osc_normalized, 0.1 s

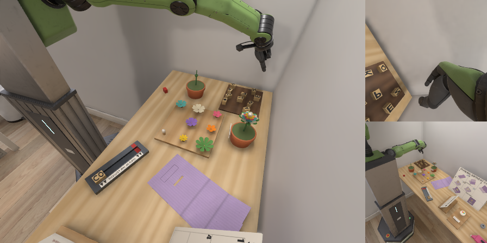R 340 -805 167, 5 -44 -90, 99 11 0, 19, tips 15 23 124, 15 71 125, 6 43 74, -10 40 66. Base. Camera -432 -698 565, 64 22 -74, 33 -94 -1

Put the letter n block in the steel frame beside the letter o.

[0.000, -0.001, -0.066, 0.000, 0.000, 0.000, 0.59, 0.000, 0.000, 0.000, 0.000, 0.000, 0.000, 0.000, 0.000, 0.000, 0.000, 0.000, 0.000, 0.000, 0.000, 0.000]
